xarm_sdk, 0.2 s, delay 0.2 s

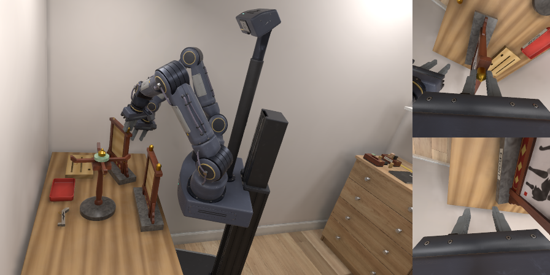R 448 -283 143, 29 -6 -95, 71 68 18, 44. L 457 -98 273, 29 -21 -93, 60 80 1, 19. Base. Camera 169 1124 817, -6 -92 -39, -98 -2 20
right.set_servo_cartesian([447.7, -283.0, 143.2, 169.5, 13.8, 130.9])
right.set_gripper_position(339)
left.set_servo_cartesian([457.5, -97.9, 272.8, 179.4, 21.1, 142.7])
left.set_gripper_position(148)
base.move(0.0, 0.0, 0.0)

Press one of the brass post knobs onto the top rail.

right.set_servo_cartesian([447.6, -282.9, 143.4, 169.5, 13.8, 130.9])
left.set_servo_cartesian([457.8, -97.9, 273.0, 179.4, 21.1, 142.7])
left.set_gripper_position(349)
base.move(-0.1, 0.0, 0.0)
